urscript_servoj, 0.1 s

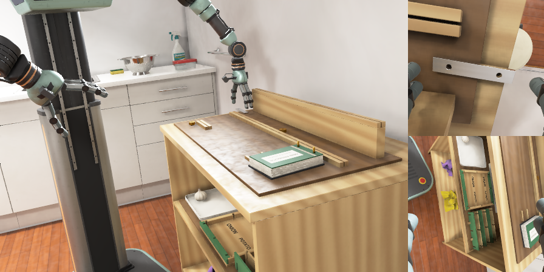R joints -16 9 119 55 -102 -57, 298 -100 210, -11 71 -70, 35 69 64, 126, tips 0 -75 146, 12 74 147, -12 74 147. L joints -53 63 57 112 -35 -73, 49 701 49, 0 0 -100, -97 26 0, 121, tips 0 70 146, 12 -69 147, -12 -69 147. Torso joints 899. Base. Camera 1248 -431 390, -77 58 -28, 62 78 -10
servoj([-0.2852, 0.1523, 2.0754, 0.9656, -1.7765, -1.0007]) # right
rq_move(0) # right
set_thumb([0.000, -0.075, 0.146]) # right
set_index([0.012, 0.074, 0.147]) # right
set_middle([-0.012, 0.074, 0.147]) # right
servoj([-0.9241, 1.0964, 0.9876, 1.9472, -0.6098, -1.2807]) # left
rq_move(10) # left
set_thumb([0.000, 0.070, 0.146]) # left
set_index([0.012, -0.069, 0.147]) # left
set_middle([-0.012, -0.069, 0.147]) # left
set_torso([0.899])
set_base([0.000, 0.000, 0.0000])

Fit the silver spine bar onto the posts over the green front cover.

servoj([-0.9778, 1.0911, 1.0147, 2.0153, -0.5543, -1.0785]) # left
rq_move(48) # left
set_thumb([0.000, 0.059, 0.145]) # left
set_index([0.012, -0.057, 0.147]) # left
set_middle([-0.012, -0.058, 0.147]) # left
set_base([0.000, 0.000, 0.0002])
